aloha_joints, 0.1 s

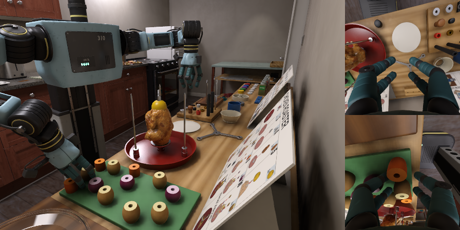R joints 59 83 -90 124 88 -53 -144, 342 -244 835, 1 37 -93, -100 0 -1, 46, tips 18 -31 131, 19 31 131, -19 31 131, -19 -31 131. L joints 96 71 -88 122 96 -95 -43, 397 266 1021, 0 0 -100, 7 100 0, 27, tips 18 21 131, 19 -22 131, -19 -21 131, -19 21 131. Torso joints 709. Base. Camera 856 -477 1197, -57 75 -34, 80 60 -2
[1.684, 1.241, -1.543, 2.137, 1.672, -1.663, -0.744, 0.24, 0.018, 0.021, 0.131, 0.019, -0.022, 0.131, -0.019, -0.021, 0.131, -0.019, 0.021, 0.131, 1.037, 1.442, -1.564, 2.159, 1.529, -0.927, -2.518, 0.41, 0.018, -0.031, 0.131, 0.019, 0.031, 0.131, -0.019, 0.031, 0.131, -0.019, -0.031, 0.131, 0.709, 0.000, 0.000, 0.000]

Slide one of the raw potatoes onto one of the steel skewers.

[1.684, 1.240, -1.543, 2.136, 1.672, -1.663, -0.744, 0.24, 0.018, 0.021, 0.132, 0.019, -0.021, 0.132, -0.019, -0.021, 0.132, -0.019, 0.021, 0.131, 1.036, 1.441, -1.565, 2.159, 1.527, -0.926, -2.516, 0.35, 0.018, -0.026, 0.131, 0.019, 0.026, 0.131, -0.019, 0.027, 0.131, -0.019, -0.028, 0.132, 0.709, 0.000, 0.000, 0.000]
